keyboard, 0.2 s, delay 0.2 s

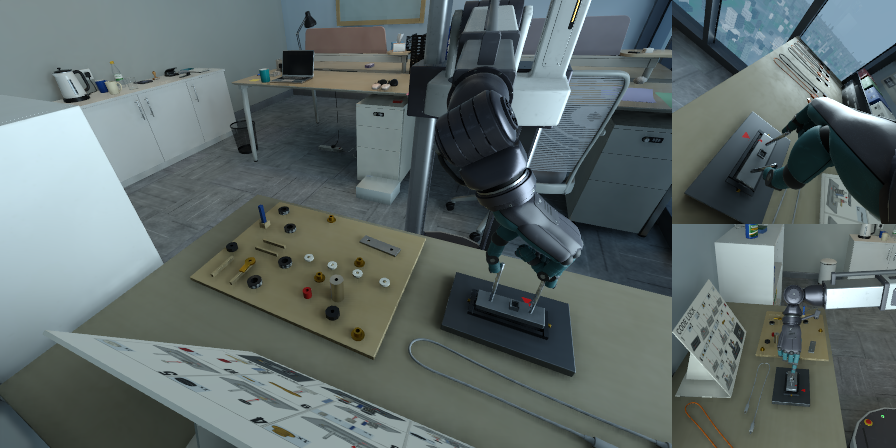R 256 332 313, -2 100 1, 89 2 -45, 33, tips 15 8 123, 15 80 123, 7 33 70, -8 29 65, -16 31 57. Base. Camera 443, -3 59 81, 100 6 0

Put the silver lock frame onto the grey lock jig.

> x15
